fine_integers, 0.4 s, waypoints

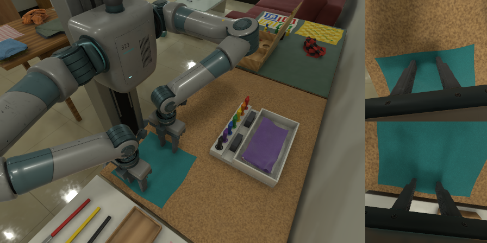R 380 -350 17, 0 0 -100, 100 1 0, 48. L 380 -160 17, 0 0 -100, 100 1 0, 48. Base. Camera 681 -521 711, -36 55 -76, 84 55 0
37996,-35047,1716,22113,22311,-54,4762,38011,-16047,1737,22123,22295,33,4814,0,0,0

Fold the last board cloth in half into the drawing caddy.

38045,-35046,1139,22108,22303,-4,4762,37995,-16083,1163,22119,22275,38,4814,-5,-13,-4
